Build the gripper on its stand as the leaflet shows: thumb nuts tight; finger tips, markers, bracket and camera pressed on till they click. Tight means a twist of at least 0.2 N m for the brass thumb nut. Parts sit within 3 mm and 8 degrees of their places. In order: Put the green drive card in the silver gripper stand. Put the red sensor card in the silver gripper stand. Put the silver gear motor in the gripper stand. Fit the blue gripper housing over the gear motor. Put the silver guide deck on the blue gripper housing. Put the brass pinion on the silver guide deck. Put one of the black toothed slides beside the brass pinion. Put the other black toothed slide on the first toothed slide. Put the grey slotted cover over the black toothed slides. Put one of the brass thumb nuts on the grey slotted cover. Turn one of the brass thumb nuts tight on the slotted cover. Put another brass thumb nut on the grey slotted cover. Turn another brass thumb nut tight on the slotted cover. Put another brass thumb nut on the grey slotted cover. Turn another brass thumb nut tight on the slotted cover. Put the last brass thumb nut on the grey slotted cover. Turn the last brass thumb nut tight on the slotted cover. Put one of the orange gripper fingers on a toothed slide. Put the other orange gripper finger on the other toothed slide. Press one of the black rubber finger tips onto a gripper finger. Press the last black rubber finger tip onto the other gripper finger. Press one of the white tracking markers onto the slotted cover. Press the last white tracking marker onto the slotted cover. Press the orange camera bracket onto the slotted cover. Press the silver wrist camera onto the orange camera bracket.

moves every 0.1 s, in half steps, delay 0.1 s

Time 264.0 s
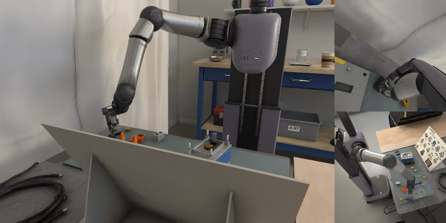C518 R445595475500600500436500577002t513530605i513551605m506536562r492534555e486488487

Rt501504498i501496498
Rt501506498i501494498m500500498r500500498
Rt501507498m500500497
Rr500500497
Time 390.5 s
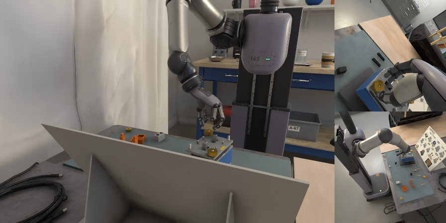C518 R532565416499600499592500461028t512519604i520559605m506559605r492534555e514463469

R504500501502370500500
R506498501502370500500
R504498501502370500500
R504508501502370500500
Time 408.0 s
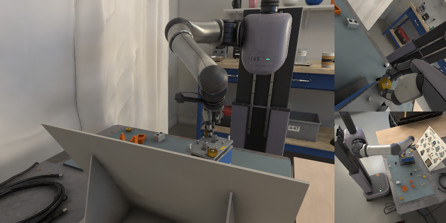C518 R532571416500600500532500595015t508526604i521553605m505553605r491536546e509500458

R498498502500554500500
R498498502500540500500
Rt519533483
hold
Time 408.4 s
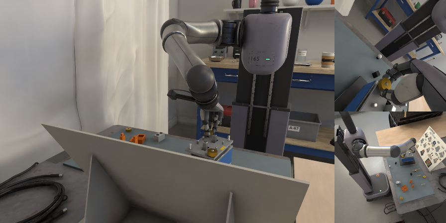C518 R532571416500600500560500580015t508525604i521552605m505553605r491536546e506500462

hold
R497498504
R495498505500502502500i495479491m500487493
hold
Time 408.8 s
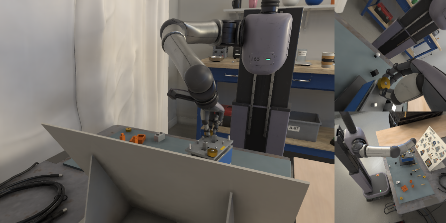C518 R532571416500600500562500578014t510526604i522554605m505550604r491536546e505500462

hold
R493498507500526500500
R493498507500544500500
R493498507500542500500
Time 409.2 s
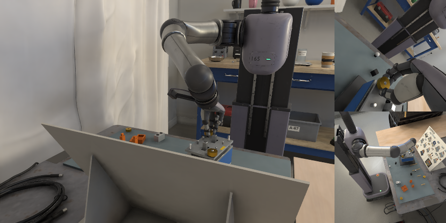C518 R533571416500600500565500576014t510525604i521554605m506550604r491536546e505500463

hold
Rt514529484i497476489m499501501
Rm500505504
Rt514528485i498478490m500501501
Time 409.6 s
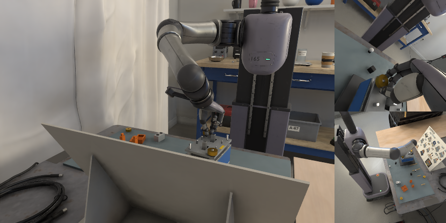C518 R532571415500600499578500563006t512528603i519555606m505538598r491536546e503500466

Rt503526487i502485495m500498499
Rt499523488i500493498m500493497
Ri497494499
Ri498492497
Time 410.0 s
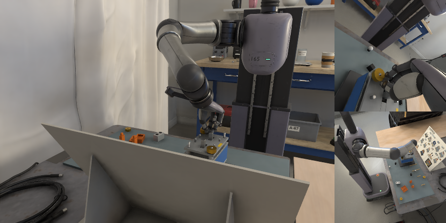C518 R532571415500600499578500562000t517538600i519542602m505539599r491536546e502500466

Rt501515493i499494498m499501501r500500501
Rt499499500i501504500m500510504r501499504
Rt498482504i501515502m501521506r501497506
Rt498477504i501518502m501520505r501497506
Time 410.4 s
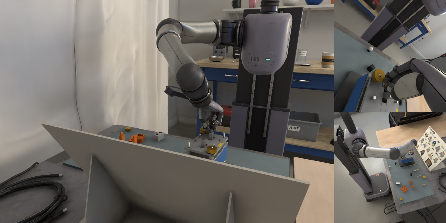C518 R532570415500600499578500562000t514539601i519544604m505538600r491536547e502500466

Ri502520502m500518503r500499505
Ri502523503r500501504
Ri502518501
Ri500503500
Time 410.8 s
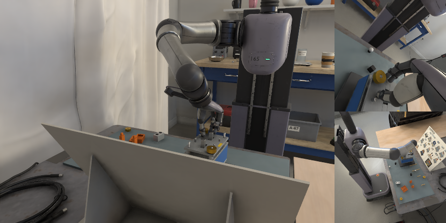C518 R531571416500600500578500562031t512518605i520562605m505561605r492533554e502500466

Ri500496500
hold
R502492500500488502500
R504484499500468502500
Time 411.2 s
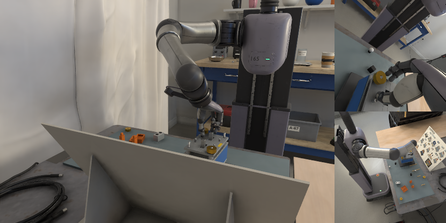C518 R531571417500600500578500563034t513517605i520564605m505562605r492534556e502500466

R505476497500442500500
R505472497502414500500
R504476499502396500500
R504484501502388502500
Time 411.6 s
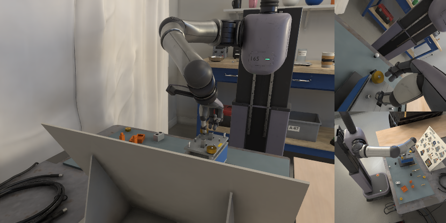C518 R532568416500600499556500583034t513516605i520563605m505562605r492534556e506498462

R504492501500388500500
R504496501500386500500
R504504501500386500500e529464479
R504514501502386502500
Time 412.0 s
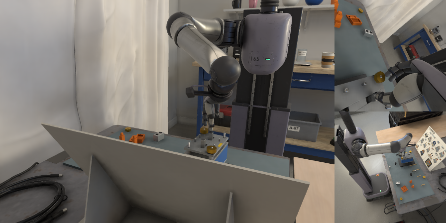C518 R532566416500600499490501600034t513516605i520563605m505562605r492534556e512495456

R504522501502398502500
R502526502502418500500
R502522500500446500500
R498522498498472498500
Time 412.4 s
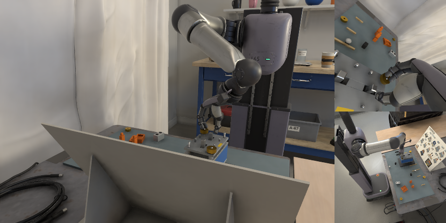C518 R532568417499600500434499575034t512516605i519563605m505561605r492534556e515490454

Ri501499501m501503501
Ri502498501
Rm501504502
R497522495499500496500i502498501m500504502
R489522504m500505502
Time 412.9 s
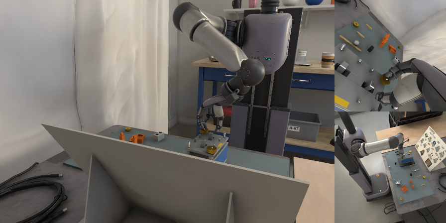C518 R533568417498600500425498566034t512516605i518564605m505560604r492534556e515489454

R480522518t500501500i503499501m500503502
R477522524t500506500i502496501m500497501
R482522519i501497501m500497501
Rt500506500i501500502m500498502
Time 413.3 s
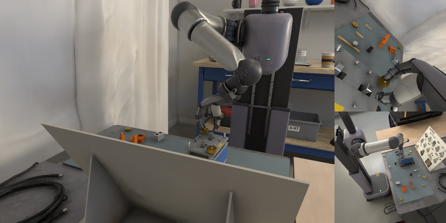C518 R531568419498600500424498565026t512517605i519555604m505556604r492534556e513488456

Rt500506500i501501502m500499502
Rt500505500i501502503m500500503
Rt500506500i501502503m500499503
Ri501502503
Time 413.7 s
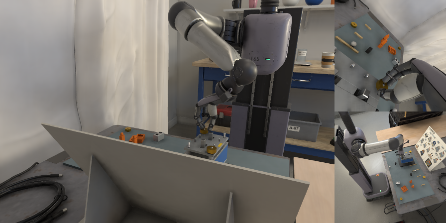C518 R529568420498600500424499565011t512524605i519547603m505549603r492534556e512488457

Rt500501499i501501502m500499502
Ri501500501m500498501
Ri501499501m500497501
hold
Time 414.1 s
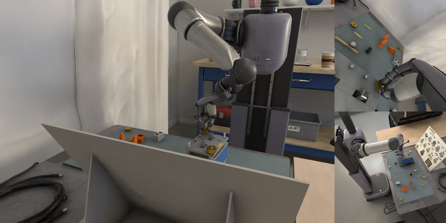C518 R529568421499600500424499565007t512525605i519544604m505546604r492534556e512487457

Rt500501500i501499501m500498501
Rm500497501
Rt500502500i501502501m500502501
Rt501515496i499497499m500496498r500500498
Rt503526490i498492496m499491495
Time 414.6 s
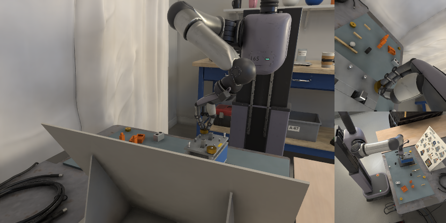C518 R529568421499600500424499565004t513526604i520542604m505544604r492534556e512487457

Rt504532484i497488493m499487492r500500497
Rm499490494
R503522496500510498500m500496497r500500498
R502520500500522498500t505527485m500497498r500500498
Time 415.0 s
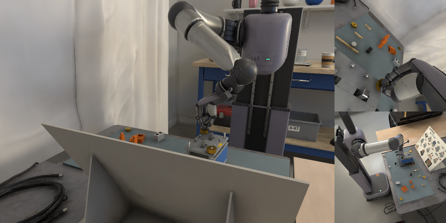C518 R529568420498600499424499565000t512531603i518542603m504536600r492534553e512487457

R502520502501540496500r500500498
R502520500501558496500r500500498
R502518500501562496500
R500518500501556496500r500500498
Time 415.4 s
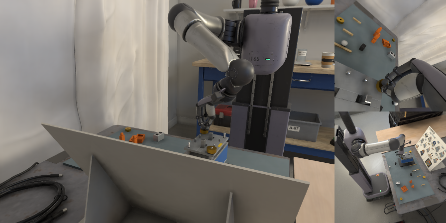C518 R529568420499600499442500581000t511532603i517541603m504537600r492534550e512489457

R500518502502540498500
hold
Rt507526486r500501498
hold
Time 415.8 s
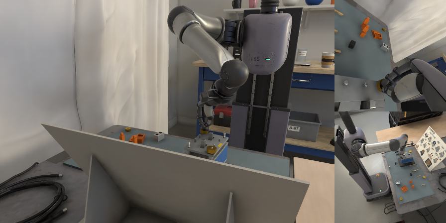C518 R529568420499600499459500591000t509532603i517540602m504538601r492534549e512491457

R501518504500504498500
hold
hold
hold
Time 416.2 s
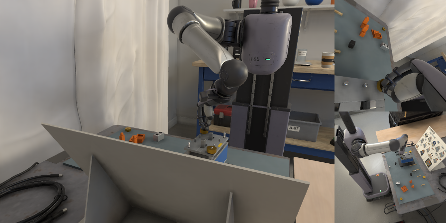C518 R529568420499600499460501592000t509532603i517540602m504538601r492535547e511491457

hold
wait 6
Rt507524488i499491496m500495497r499501500
Rt505512495i501501500m500504501r500500502
Rt504493501i502516503m501518504r500500505
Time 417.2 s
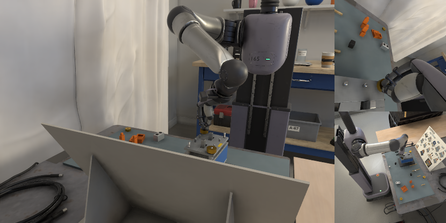C518 R529568420499600499460501592000t509532603i517539602m504538601r492535547e511491457

Rt502483502i502524504m501520504r500499506
Rt502480503i503526505m501519504
Rt503478503i502528504m501520504r500499504
Ri502529503m500520504
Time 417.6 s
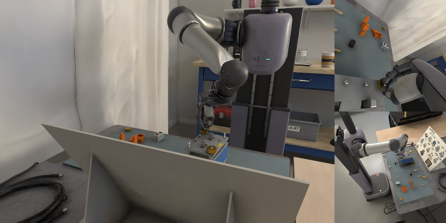C518 R529569419499600499460501592010t512525603i518545601m505549601r492535553e511491457

Rt500498500i502531503m500521504r500499502
Ri502529503m500519505
Ri501519502m500510503
Rt500502500i500493501m500495500
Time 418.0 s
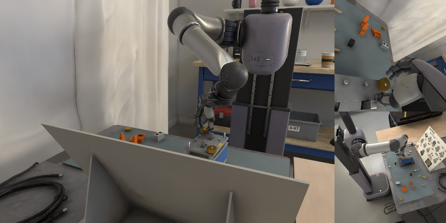C518 R529571420499600500460500592045t513514605i520573605m505570605r492534555e512492457

Ri499485501m500491499
Rt500501500m500492499
Ri500493500
hold
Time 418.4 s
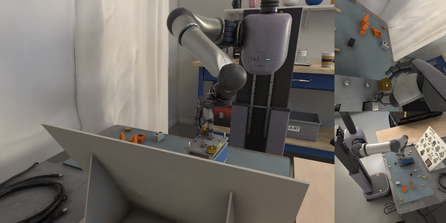C518 R529571420500600500461500592037t513516605i520565606m505564606r492534555e511492457

hold
R504498501
Rt500503500i500495500m500495500
Rt500504500i500494500
R504500501i500494500m500495500
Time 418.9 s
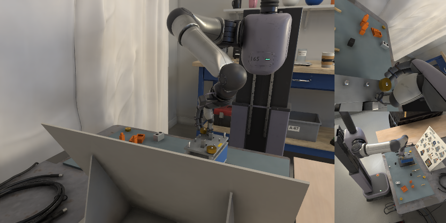C518 R529571420500600500461500592032t513517605i520561606m505561605r492534555e511492457

Rt500504500i500493500m500494500
Rt500504500i500493500m500495500
Rt500504500i500497500m500495500
Rt500505500i499499499m500499500
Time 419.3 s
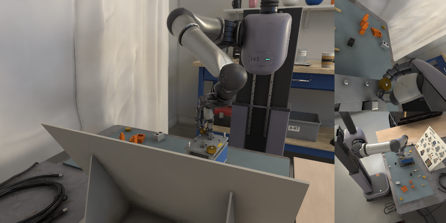C518 R529571420500600500461500592022t513521605i521555606m505555606r492534555e512492457

Rt500506498i499493498m500497498
Rt501518494i498487496m500491496r500500498
Rt502523491i498483495m500487494
R502498500500502500500t503524491r500500497
R502498498500512500500m499488495
R502498498500526500500t504526489i496483493m499487494r500500498
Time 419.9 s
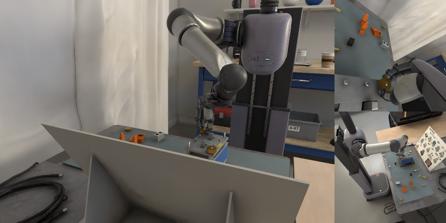C518 R529571421500600500462500592017t512524604i522553606m506553605r492534553e512492457

R500498498500546500500t505529487i495482492m499485493r500500498
R500498500500560500500t506530486i495481492r500500498
R500498500500558500500t508530486m498484492r500500498
R502498498500548500500t511530486r500500498
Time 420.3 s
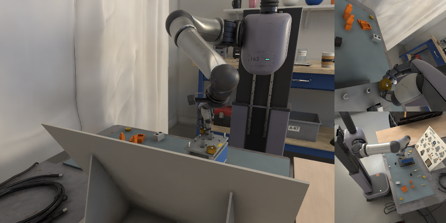C518 R529571420500600500488500599016t506524603i520552605m507554605r492534551e511494457

R502498498500530500500
R506498499t513530486i498484493r500501498
hold
hold
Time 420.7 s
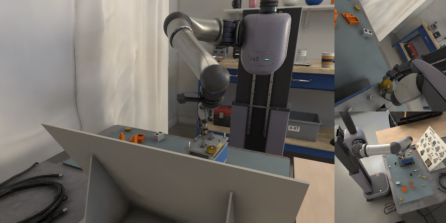C518 R528571420499600500505500600016t510525604i520551605m504555605r492534549e509495458

hold
R506498501498524500500i497485494m500481491r500501499
R506498501498544500500
R506498501498540500500
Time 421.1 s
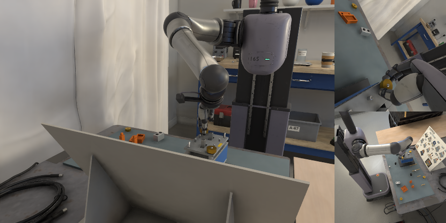C518 R528571420499600500512500599016t511524604i521550605m505555605r492535548e509495459

R506498499500524500500
hold
Rt513530486r500501500
hold
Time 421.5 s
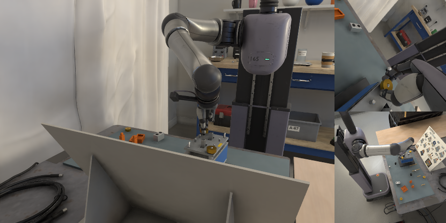C518 R528571421499600500526500597016t509525603i521549605m506556605r492536547e508496460

R506498499498504500500
R506498499498524500500
R506498499498542500500t514531485m498480490
R506498499500540500500
hold
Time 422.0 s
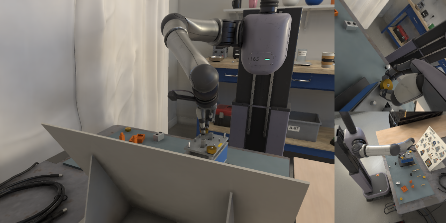C518 R528571420499600500536501593015t509525603i521550605m505556605r492537547e506496461

Rm502482492
Rt496523489i497486494
R508496491t493511495i497486494m503484493
Rt495511495
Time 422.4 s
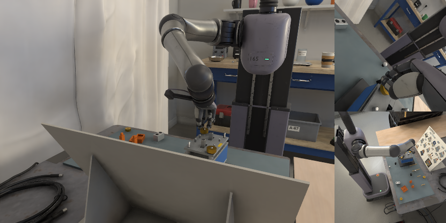C518 R528571422499600501546500589000t524542597i520547604m502551604r492537547e505496463

Rt494503499i498493497m502490495r500499502
Rt492486505i501505500m501502499r500498505
Rt491474507i502514501m501511501r500499506
Rt490470507i501514501m501513501r500499505
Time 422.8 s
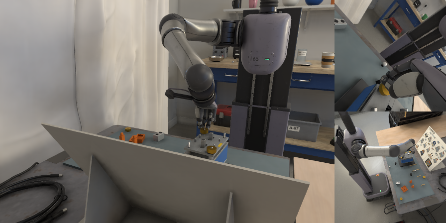C518 R529571422499600501546500589000t525543597i519548605m505551605r492536549e505496463

Rt488465507m501512501r500499504
Rt485462506m500505500
Rt483460505m500501500
Rt481458503m500499500
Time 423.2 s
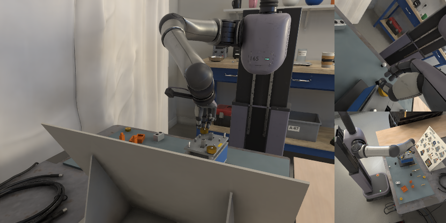C518 R528570422499600501546500589015t524536599i520562606m506564605r492534555e505496463

Rt479457501m500499500
Rt484480497
Rt493495499
Rt496497500
